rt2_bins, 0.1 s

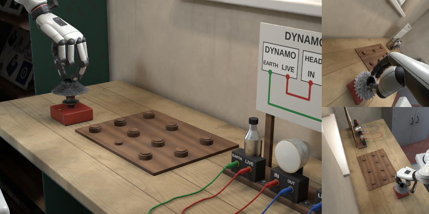R 468 296 154, -2 0 -100, 60 -80 -1, 28, tips 21 42 176, 33 91 178, 9 92 178, -14 57 94, -31 55 85. Camera 16 -1311 581, 41 86 -31, 90 -43 -1

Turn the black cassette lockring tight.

0 128 128 128 130 128 162 202 128 128 128 128 128 128 128 128 128 128 128 128 128 128 128
